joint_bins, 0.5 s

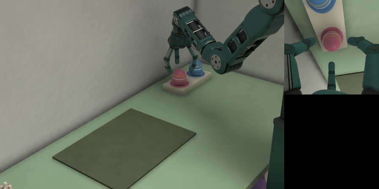R joints -5 32 83 -16 -78 -158, 609 14 103, 0 0 -100, -94 33 0, 83, tips 0 -50 152, 43 25 153, -43 25 152. Torso joints 707. Base. Camera -865 879 869, 80 -38 -46, -44 -90 -3

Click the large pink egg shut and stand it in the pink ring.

128 134 139 129 112 124 146 128 128 128 128 128 128 128 128 128 128 128 128 128
